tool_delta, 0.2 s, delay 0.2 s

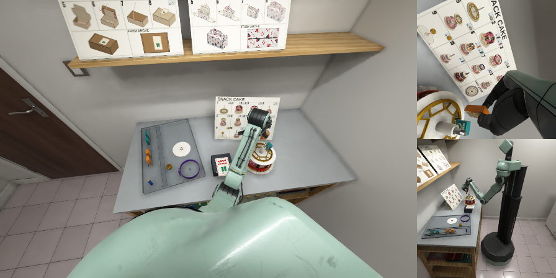R 315 591 503, 54 84 -10, 9 6 99, 3, tips 19 40 148, 21 70 150, 8 53 77, -14 51 68. Base. Head -43 52. Camera 1611, 0 79 62, 100 0 0

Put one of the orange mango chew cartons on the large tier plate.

R524502537500500502497t501509498i502490497m500500500r500500500 B500500500
